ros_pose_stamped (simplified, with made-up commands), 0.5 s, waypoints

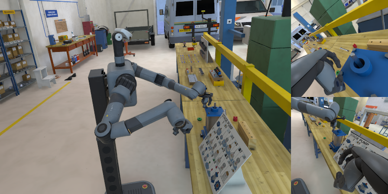R 331 -384 282, -17 38 -91, 91 42 1, 11, tips 17 28 107, 26 65 108, 6 44 75, -13 40 67. L 649 -16 232, 5 4 -100, -70 -71 -6, 10, tips 17 -28 108, 26 -65 109, 6 -44 75, -13 -41 66. Base. Camera 35 -1383 933, 11 92 -38, 99 -15 -7
right_pose: {position: {x: 0.3305, y: -0.3835, z: 0.2823}, orientation: {x: -0.525, y: -0.824, z: -0.117, w: 0.178}}
right_gripper: {position: 0.0106}
right_thumb: {thumb_x: 0.0171, thumb_y: 0.0276, thumb_z: 0.1073}
right_index: {index_x: 0.0257, index_y: 0.0655, index_z: 0.1084}
right_middle: {middle_x: 0.0056, middle_y: 0.0440, middle_z: 0.0747}
right_ring: {ring_x: -0.0131, ring_y: 0.0404, ring_z: 0.0666}
left_pose: {position: {x: 0.6488, y: -0.0162, z: 0.2322}, orientation: {x: -0.925, y: 0.378, z: -0.014, w: 0.029}}
left_gripper: {position: 0.0105}
left_thumb: {thumb_x: 0.0173, thumb_y: -0.0276, thumb_z: 0.1076}
left_index: {index_x: 0.0256, index_y: -0.0650, index_z: 0.1093}
left_middle: {middle_x: 0.0056, middle_y: -0.0440, middle_z: 0.0747}
left_ring: {ring_x: -0.0132, ring_y: -0.0408, ring_z: 0.0663}
base: {forward: 0.0000, left: 0.0000, turn_left: 0.000}

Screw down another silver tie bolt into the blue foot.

right_pose: {position: {x: 0.3302, y: -0.3823, z: 0.2829}, orientation: {x: -0.525, y: -0.824, z: -0.117, w: 0.178}}
right_gripper: {position: 0.0110}
right_thumb: {thumb_x: 0.0177, thumb_y: 0.0272, thumb_z: 0.1073}
right_index: {index_x: 0.0252, index_y: 0.0652, index_z: 0.1082}
right_middle: {middle_x: 0.0056, middle_y: 0.0441, middle_z: 0.0743}
right_ring: {ring_x: -0.0132, ring_y: 0.0404, ring_z: 0.0667}
left_pose: {position: {x: 0.6491, y: -0.0141, z: 0.2200}, orientation: {x: -0.931, y: 0.363, z: -0.013, w: 0.031}}
left_gripper: {position: 0.0032}
left_thumb: {thumb_x: 0.0173, thumb_y: -0.0326, thumb_z: 0.1076}
left_index: {index_x: 0.0256, index_y: -0.0593, index_z: 0.1094}
left_middle: {middle_x: 0.0056, middle_y: -0.0441, middle_z: 0.0740}
